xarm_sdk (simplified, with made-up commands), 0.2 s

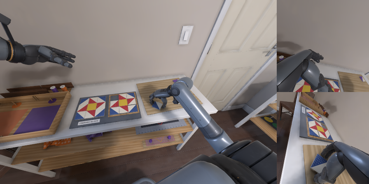R 470 -316 26, 1 -1 -100, 80 60 0, 63, tips 17 6 124, 27 84 124, 6 87 124, -13 40 66. L 607 78 338, -7 -81 -58, -99 -3 17, 96, tips 17 13 122, 29 -106 124, 6 -107 125, -18 -107 121. Camera 126 -32 530, 68 -29 -68, -39 -92 0
right.set_servo_cartesian([469.7, -316.3, 26.2, 179.8, 0.6, 126.9])
right.set_gripper_position(557)
right.move_thumb(16.9, 6.1, 123.6)
right.move_index(27.0, 84.4, 124.4)
right.move_middle(5.6, 86.5, 124.3)
right.move_ring(-13.1, 40.3, 66.4)
left.set_servo_cartesian([607.4, 77.8, 337.9, 163.9, -52.6, -75.2])
left.set_gripper_position(850)
left.move_thumb(16.8, 12.6, 122.0)
left.move_index(29.1, -105.9, 123.5)
left.move_middle(5.6, -106.9, 124.6)
left.move_ring(-18.0, -107.0, 121.0)

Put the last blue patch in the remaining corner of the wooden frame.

right.set_servo_cartesian([470.4, -316.8, 21.3, 179.7, 0.7, 126.8])
right.set_gripper_position(390)
right.move_thumb(16.9, 10.0, 123.6)
right.move_index(26.0, 79.3, 124.4)
right.move_middle(5.6, 81.5, 124.3)
right.move_ring(-13.2, 40.3, 66.5)
left.set_servo_cartesian([607.7, 77.6, 337.7, 163.8, -52.6, -75.1])
